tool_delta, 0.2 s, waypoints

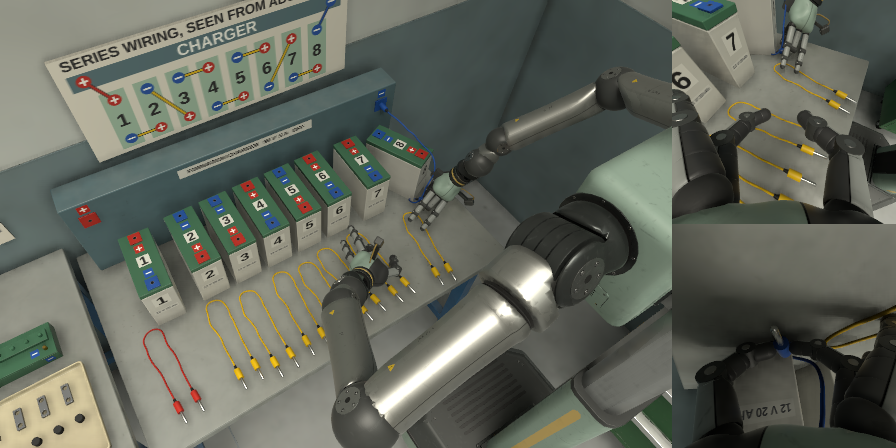R 293 1174 906, -50 86 9, -33 -9 -94, 12, tips 0 -17 129, 23 101 130, 0 13 131, -23 99 133. L 144 1041 634, 42 52 74, 85 7 -52, 30, tips 0 25 145, 23 -101 130, 0 -23 146, -23 -103 129. Base. Camera 1918, 2 82 57, 100 -2 0

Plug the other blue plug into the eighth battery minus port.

R500500500500500500488t500505496i500494505m500491494r500495505 L500500500500500500501t500500500i500498499m500499500r500500501 B500500500
